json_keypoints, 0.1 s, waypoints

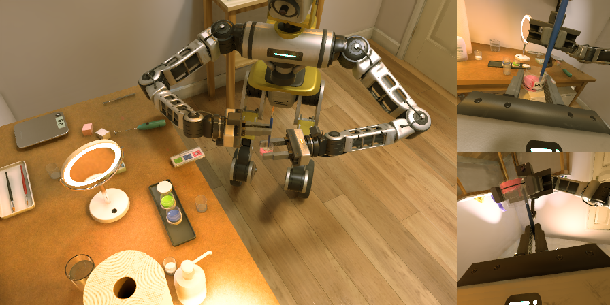R 436 -6 940, -17 99 -3, -99 -17 0, 7. L 447 -4 866, 34 -94 0, -94 -34 0, 40. Base. Camera 1212 58 1706, -65 -15 -75, -22 98 0
{"right": {"points": [456.4, -124.0, 943.2, 449.6, -3.5, 939.7, 422.8, -8.0, 939.7]}, "left": {"points": [406.8, 109.1, 865.8, 419.0, -14.0, 866.0, 475.2, 6.0, 866.2]}, "base": [0.0, 0.0, 0.000]}

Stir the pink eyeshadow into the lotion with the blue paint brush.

{"right": {"points": [464.7, -137.5, 943.3, 454.2, -17.6, 939.6, 434.5, -21.0, 939.7]}, "left": {"points": [406.6, 108.8, 865.8, 423.5, -12.6, 866.0, 470.4, 4.1, 866.2]}, "base": [-0.7, 0.1, 0.000]}
